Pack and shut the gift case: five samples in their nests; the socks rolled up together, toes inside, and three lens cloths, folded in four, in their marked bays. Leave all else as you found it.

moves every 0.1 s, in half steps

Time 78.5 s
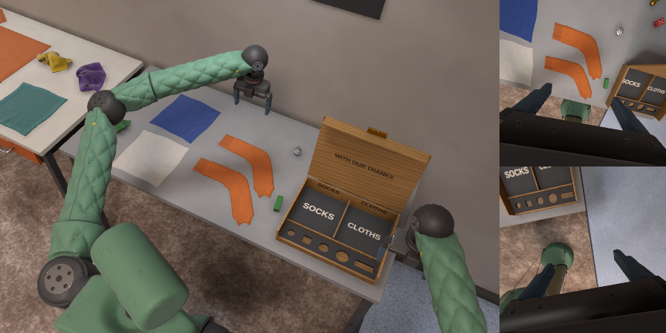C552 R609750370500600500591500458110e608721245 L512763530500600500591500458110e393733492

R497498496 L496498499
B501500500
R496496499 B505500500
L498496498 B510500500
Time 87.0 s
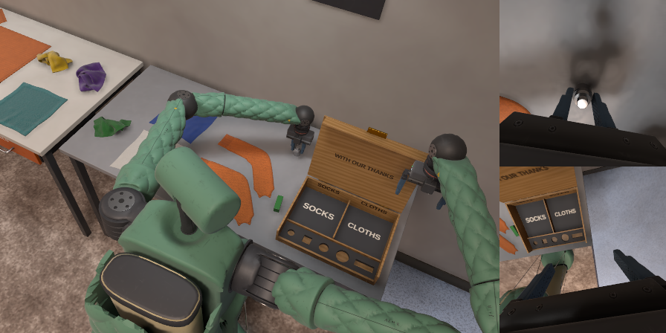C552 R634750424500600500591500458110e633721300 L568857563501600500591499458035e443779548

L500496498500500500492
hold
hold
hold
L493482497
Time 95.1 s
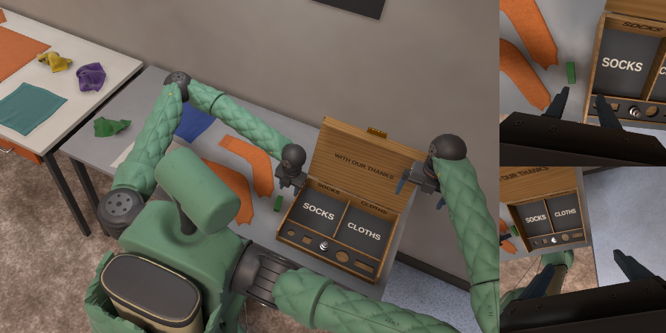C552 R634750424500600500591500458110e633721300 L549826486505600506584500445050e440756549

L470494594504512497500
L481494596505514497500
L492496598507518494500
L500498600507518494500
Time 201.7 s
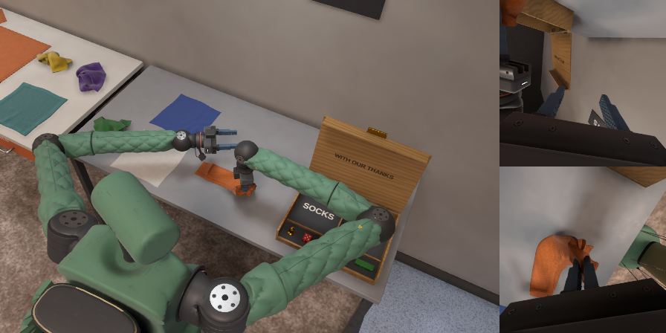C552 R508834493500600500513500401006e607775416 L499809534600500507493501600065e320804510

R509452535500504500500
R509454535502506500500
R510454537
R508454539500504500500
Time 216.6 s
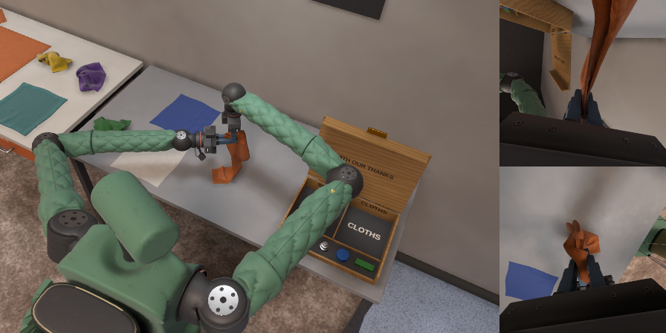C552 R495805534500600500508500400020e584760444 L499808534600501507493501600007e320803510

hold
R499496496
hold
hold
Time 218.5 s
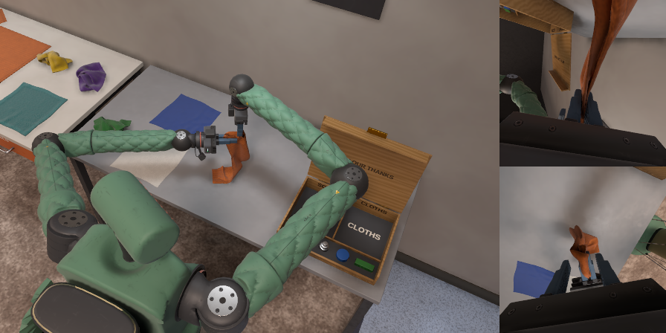C552 R501796534498600500507500400047e588757440 L499808534600501507493501600007e320803510

R551500502497500533500
R556506503497500535507e532550469 L502498498
R562508502497500535500
R563508499499500535506
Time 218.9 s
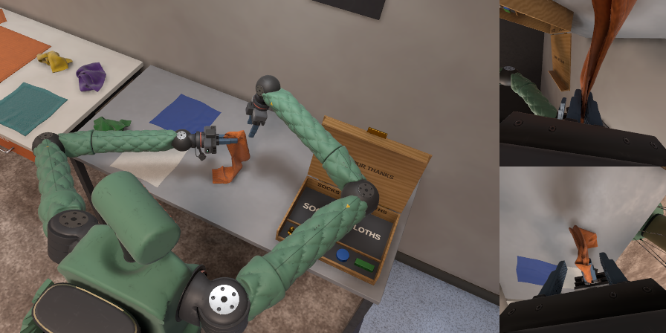C552 R513796535472596498507500400061e596766431 L499809534600501507493501600007e320803510

R559508500499500533500
R557508500498500529503
R545506501499500523500
R531502500499500515500
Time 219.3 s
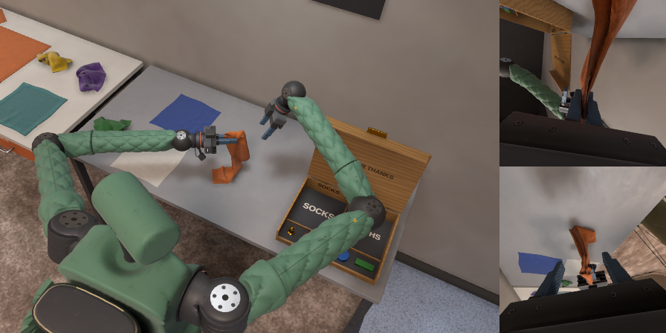C552 R524798536454589497507500400070e602775424 L499809534600501507493501600007e319803510

R514500497499500506500
R504498497
hold
hold
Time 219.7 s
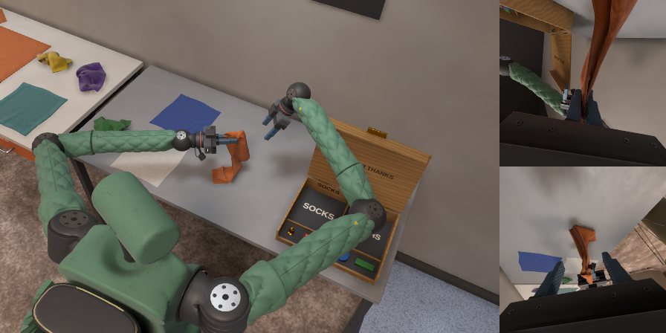C552 R526798536450587496507500400070e602776423 L499809534600501507493501600007e319803510

hold
hold
L502496498510500500500
L501496496523500501500
L499496496537500503500
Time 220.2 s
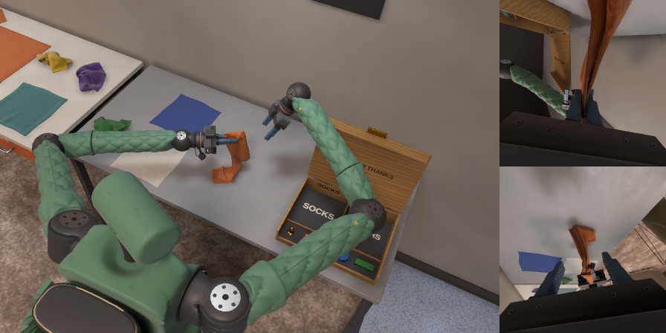C552 R526798536450587496507500400070e602776424 L499809534600501507493494600007e320804510

L500496498550500504500
L502498498556500505500
L502496498560500504500
L501496496558500504500
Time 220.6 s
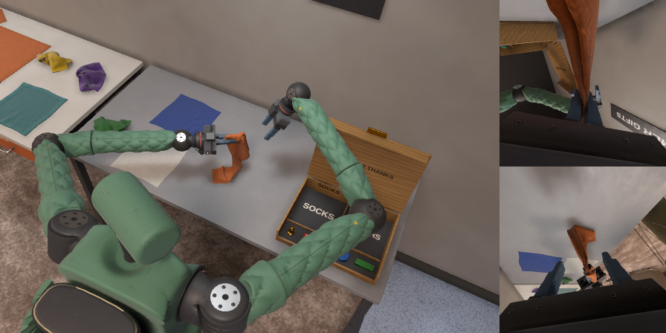C552 R526798536450587496507500400070e602776424 L499809534600501507494456590007e319803510

L501496496558500504500
L502496498560500504500
L502498498560502504500
L501496496558502504500
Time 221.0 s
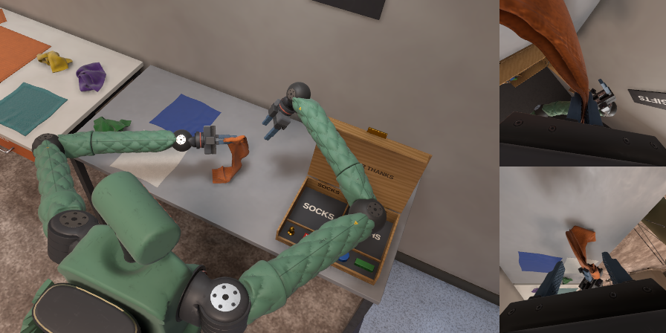C552 R526798536450587496507500400070e602776424 L499809534600500507496423564007e319805510

L503494495558500504500
L503494493558500504500
L505496493558500504500e511536494
L503496493558500504500e514546491
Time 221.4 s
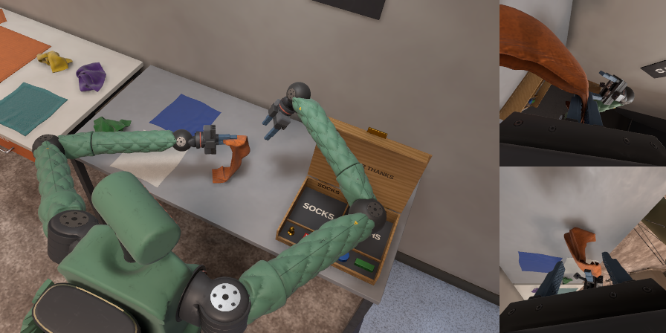C552 R526798536450587496507500400070e602776424 L499809534600500507499404527007e319805509

L505494493558500504500e514552489
L505494493558500504500e518562486
L505494493558500504500e516558487
L503496493556500503500
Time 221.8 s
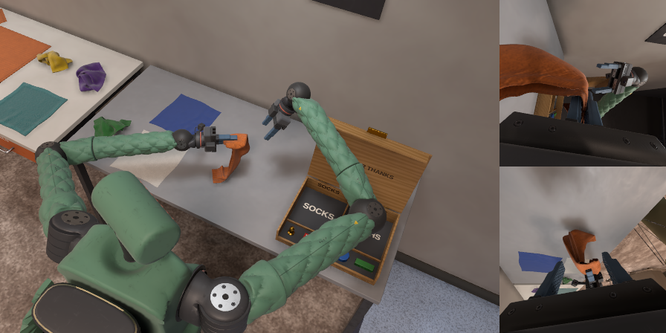C552 R526798536450587496507500400070e602776423 L499809534600501507502401486007e320813507

L503494493558500504500e514540491
L503496493558500504500
L503496493560500504500e515528495
L503496493560500504500
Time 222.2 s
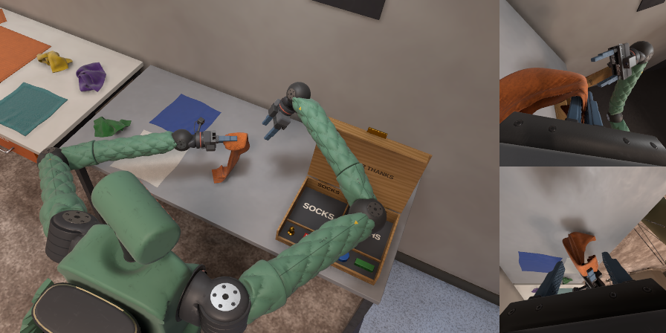C552 R526798536450587496507500400070e602776423 L499809534600500507504416446007e321818505

L503494495558500504500
L503496493558500504500
L503496495558500504500
L503496495558500504500e514518499
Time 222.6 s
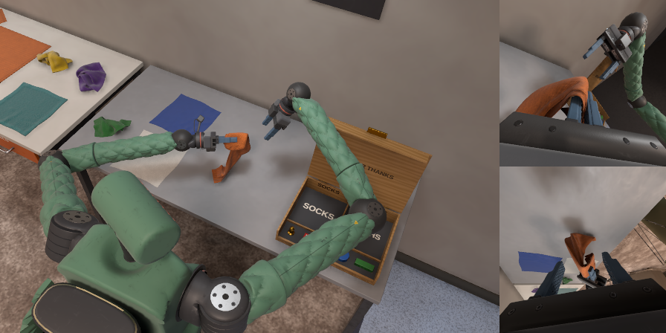C552 R526798536450587496507500400070e602776423 L499809534600501507506445417007e321821504

L503494495560500504500
L501496496558500504500
L501496494556500503504
L503496493547500502500e512514500
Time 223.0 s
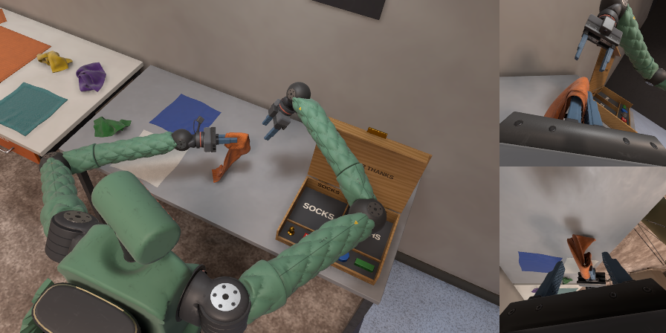C552 R526798536450587496507500400070e602776423 L499809534600500507507484402006e322823503

L503496495533500503500
L503494495519500502500
hold
hold
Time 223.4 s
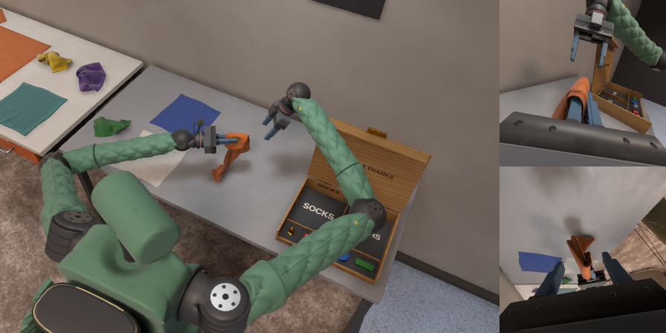C552 R526798536450587496507500400070e602776423 L499809534600501506506499400006e322823503

L501496496
hold
hold
hold
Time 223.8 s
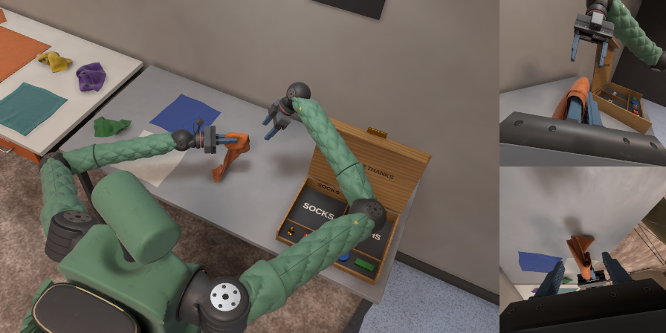C552 R526798536450587496507500400070e602776423 L499809534600500506506499400006e322823503

hold
hold
L505494493
hold
hold
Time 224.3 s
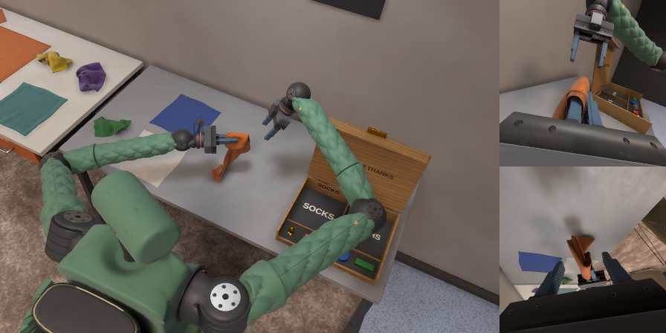C552 R526798536450587496507500400070e602776423 L499808534600500506506499400006e322823503

hold
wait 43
L503496495502498500500
L501496496504498501500
L501496496508498500500
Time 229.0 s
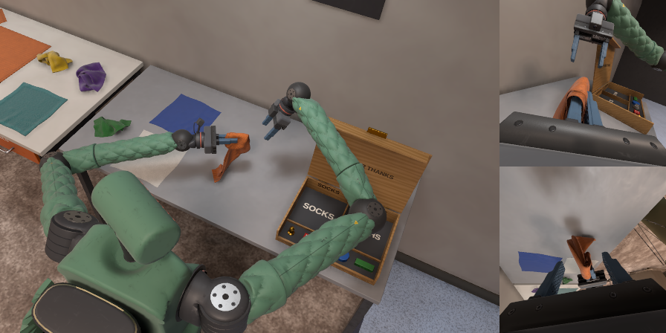C552 R526798536450587496507500400070e602776423 L499808534600501507507501400006e322823503

L502496498511498502500
L504496497515498503500
L504496499519498502500
L504498499523498501500
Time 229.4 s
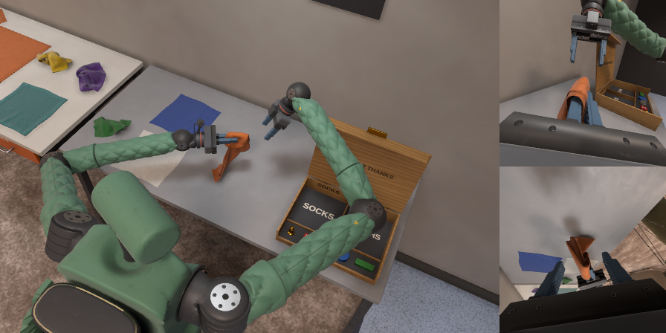C552 R526798536450587496507500400070e602776423 L499809535600501509508512401006e322823503

L502498502525496503500
L500496502529494504500e509498506
L500496502531494504500
L501494504535496503500
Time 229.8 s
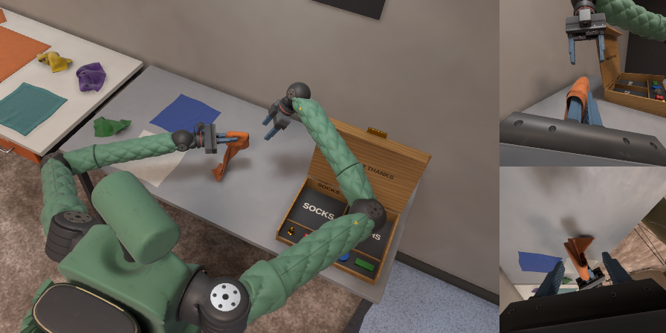C552 R526798536450587496507500400070e602776423 L499809537599501512511533406006e322824503

L503494504540496504500e507482513
L501492504542496506500
L501492504544496505500e507482513
L501494504546496505500e506484511
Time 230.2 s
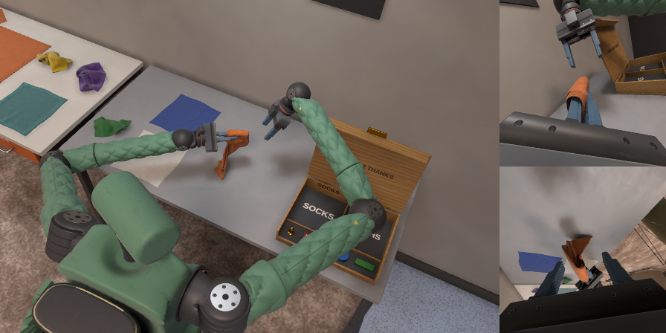C552 R526798536450587496507500400070e602776424 L499808539599500515512560421006e322822504

L502492502548496504500e509482512
L500490502550496504500e507480513
L500490500552496506500e504480511
L500490500555496507500e506482511
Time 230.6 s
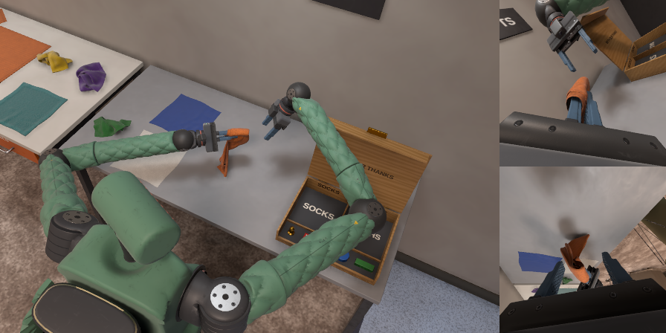C552 R526798536450587496507500400070e602776424 L499807540598498517512582443006e322820505

L502488498557496507500e506484511
L501490496556498505500
L501490496557498507500
L501490496558498506500
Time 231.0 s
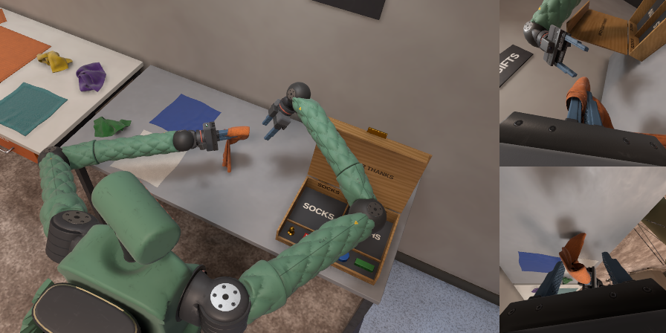C552 R526798536450587496507500400070e602776424 L499805540598495518508599486006e321818506

L501490494558500506500e506484511
L500492492557500509500e506480511
L500494490559500508500e508482511
L502494489557500507500
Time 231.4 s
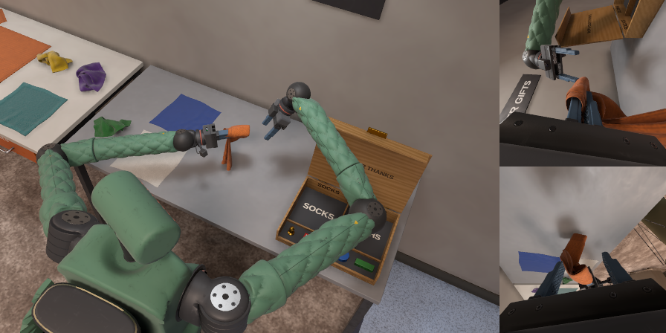C552 R526798536450587496507500400070e602776424 L499804538599493516503597526006e321814507

L502496489559500508500
L502496489557500509500
L502498489555500509500
L501500487553500508500
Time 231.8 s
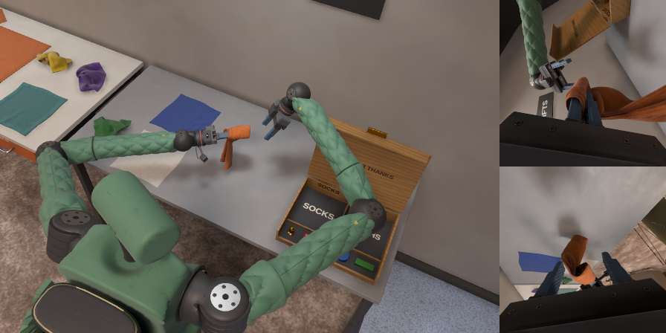C552 R526798536450587496507500400070e602776423 L499804537599493513497578562006e320812508

L502500489551502508500
L500502490549502508500
L500502492547502509500
L500502492544500507500
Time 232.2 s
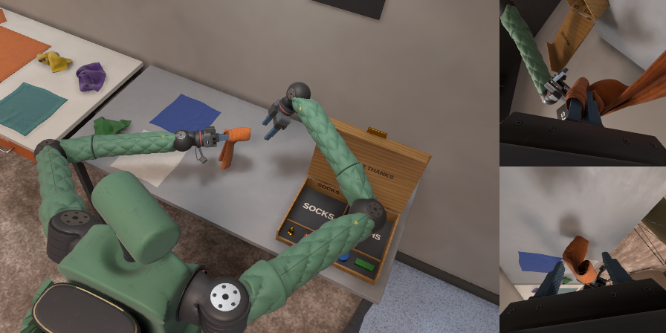C552 R526798536450587496507500400070e602776424 L499805535599495510494552585006e320810508

L502504491542500508500
L500504492540502508500
L501502494536502507500e509504504
L501502494532500506500e509510502
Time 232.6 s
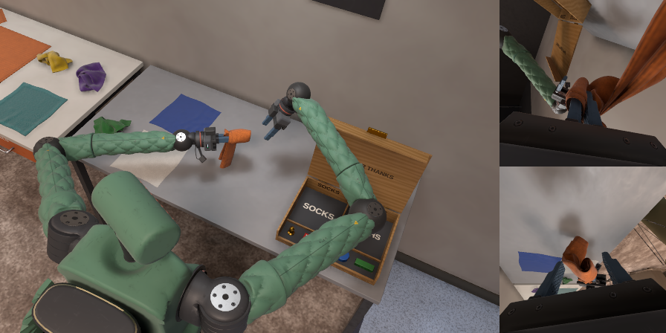C552 R526798536450587496507500400070e602776424 L499807534600497508493527596006e320807509

L503504493530500506500
L501502494528500506500
L501500494524502505500
L503498493519502504500
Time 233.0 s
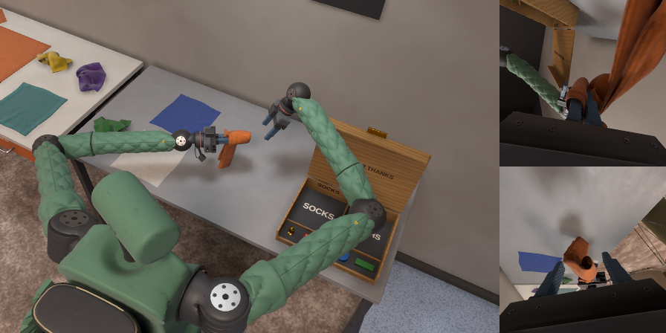C552 R526798536450587496507500400070e602776423 L499808534600500507493510599006e319805509

L503500495517500503500
L503496495513500501500e514524499
L503498493509500502500
hold
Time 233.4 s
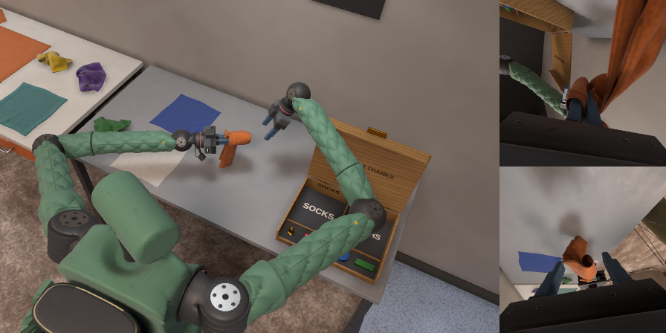C552 R526798536450587496507500400070e602776423 L499808534600501507493501600006e319804510

hold
hold
hold
hold
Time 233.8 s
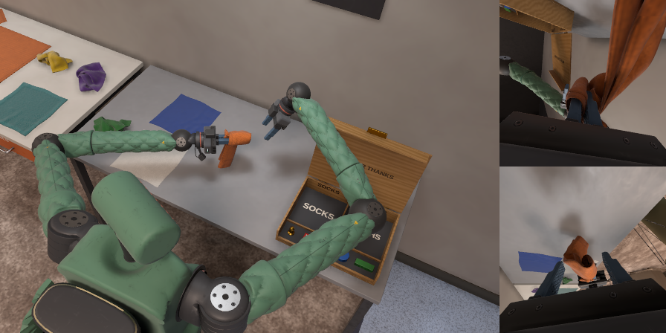C552 R526798536450587496507500400070e602776423 L499808534600501507493502600006e319803510

hold
hold
hold
hold
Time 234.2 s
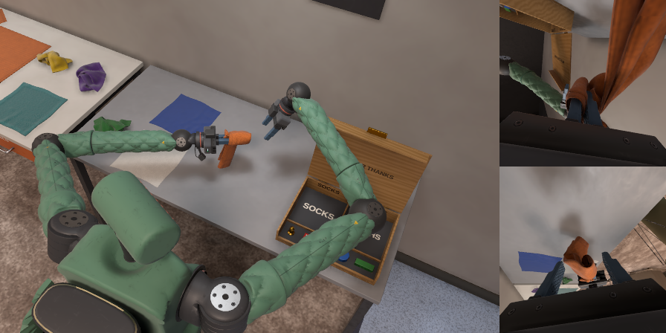C552 R526798536450587496507500400070e602776423 L499808534600501507493502600006e319803510

hold
hold
hold
hold
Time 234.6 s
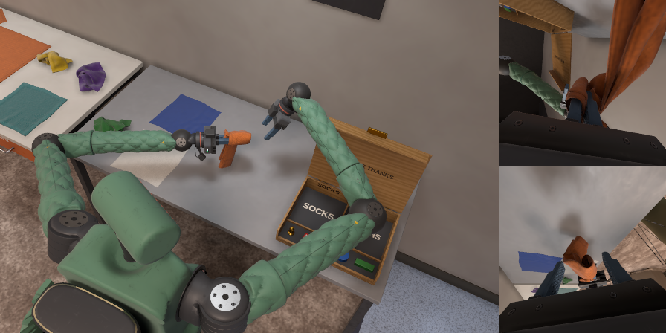C552 R526798536450587496507500400070e602776423 L499808534600501507493502600006e319803510

hold
hold
hold
hold
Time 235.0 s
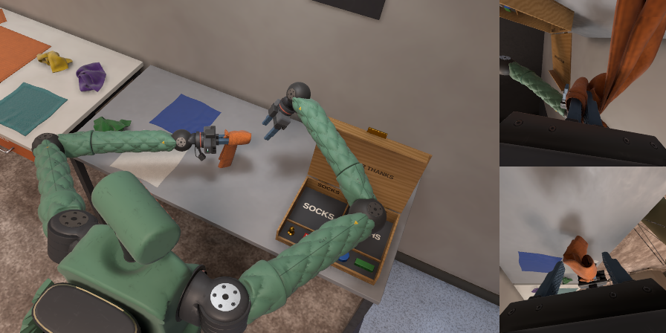C552 R526798536450587496507500400070e602776423 L499808534600501507493502600006e319803510

hold
hold
hold
hold
hold
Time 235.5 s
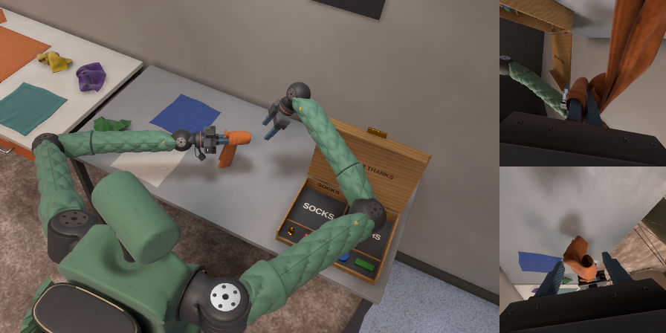C552 R526798536450587496507500400070e602776423 L499808534600501507493502600006e319803510

hold
hold
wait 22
L503496495504500501500
L503496495515500501500
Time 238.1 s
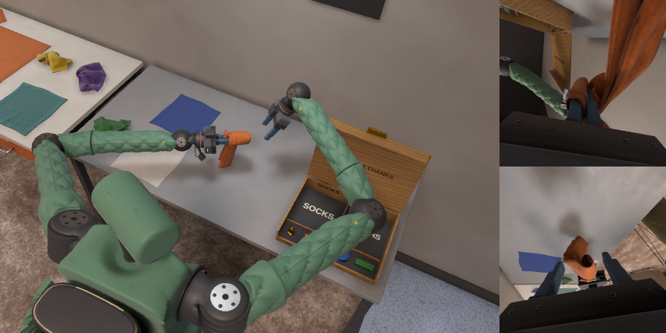C552 R526798536450587496507500400070e602776423 L499809534600501507493500600006e319803510

L503494495531500502500
L505494493547500502500
L505494493562500505500
L505496493573500505500
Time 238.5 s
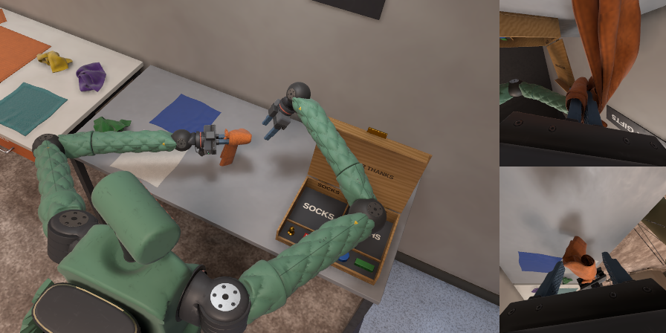C552 R526798536450587496507500400070e602776423 L499808534600501507494463593006e320804510

L505496493585500507500e511512502
L504498491591500508500
L505492493595500507500e511494506
L505496493598500508500
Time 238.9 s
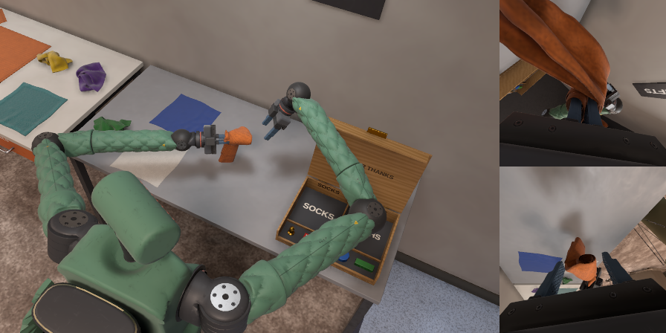C552 R526798536450587496507500400070e602776423 L499809535600501507497413550006e319802510

L503496493593500507500
L502496491589500506500
L502494491581500506500
L504496489569502506500
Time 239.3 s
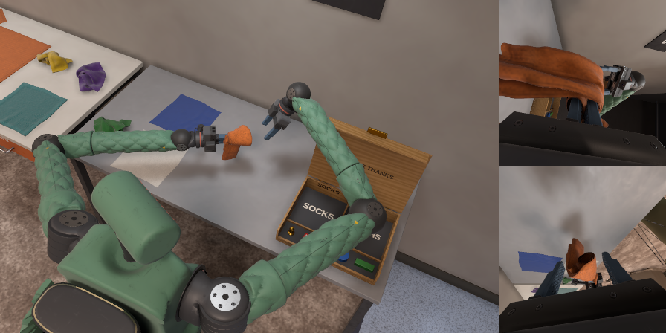C552 R526798536450587496507500400070e602776423 L499809535600501508501400491006e319804510

L504496489556502505500
L502494491539500502500
L503498493521500502500
L503498495508500500500
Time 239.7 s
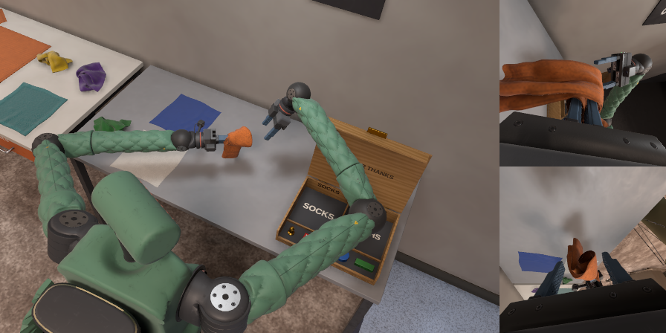C552 R526798536450587496507500400070e602776423 L499808534600501507503406467006e319803510

hold
L503498493
hold
hold
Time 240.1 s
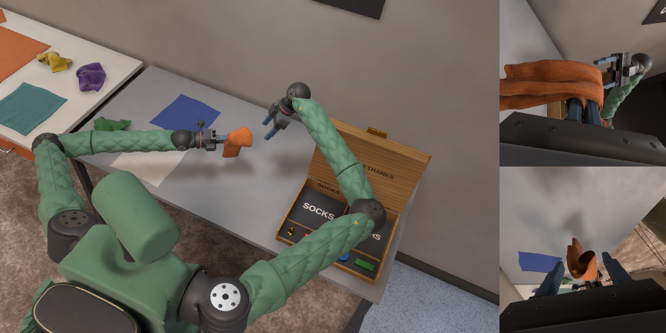C552 R526798536450587496507500400070e602776423 L499808534600501507503406467006e319803510

hold
hold
L503496493
hold
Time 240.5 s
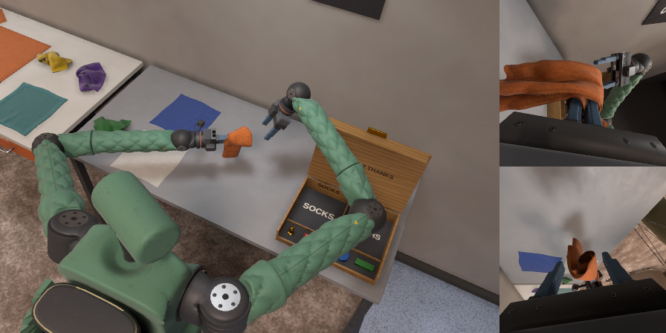C552 R526798536450587496507500400070e602776423 L499808534600501507503406467006e319803510

hold
hold
hold
hold
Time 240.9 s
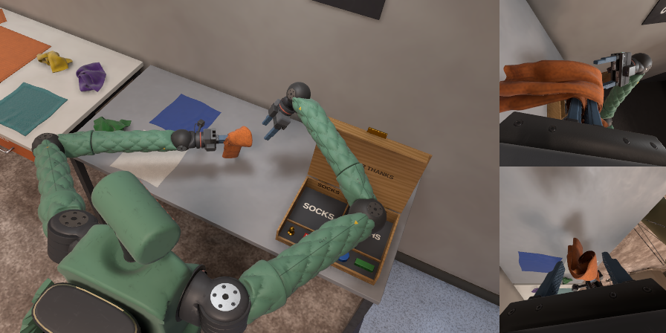C552 R526798536450587496507500400070e602776423 L499808534600501507503406467006e319803510

L503498493500500500500
L503496493494500499500
L503494493487500499500
L503492493477500499500
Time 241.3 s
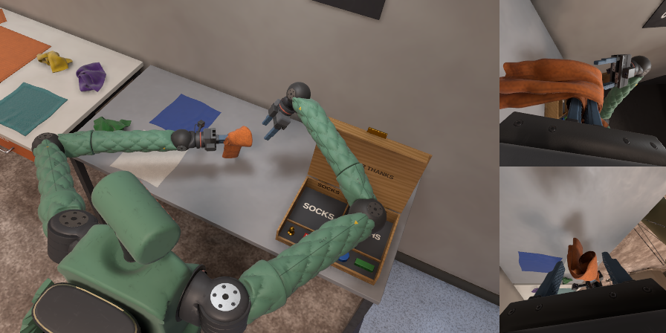C552 R526798536450587496507500400070e602776423 L499808534600500507502404473006e319803510

L503492493467500499500
L503492493463500497500
L503492493461500498500
L503490493461500498500e512484510
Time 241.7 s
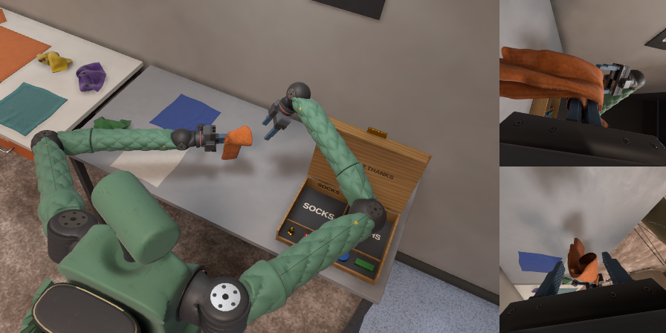C552 R526798536450587496507500400070e602776423 L499807534600501507501400501006e319800511

L504488491463500497500e512488510
L504492489463500497500e512488510
L505490493460500496500e513480512
L503490493460500496500e511470514
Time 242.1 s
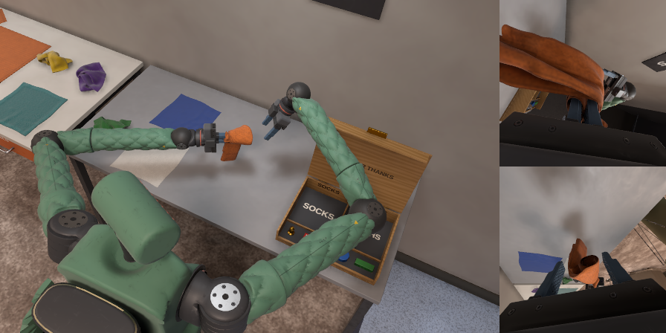C552 R526798536450587496507500400070e602776423 L499806534600500506499404528006e319800511

L503490493463500497500e514456518
L503492493463500497500e512452518
L505490493463498497500e513462516
L504490491461498498500e510482510
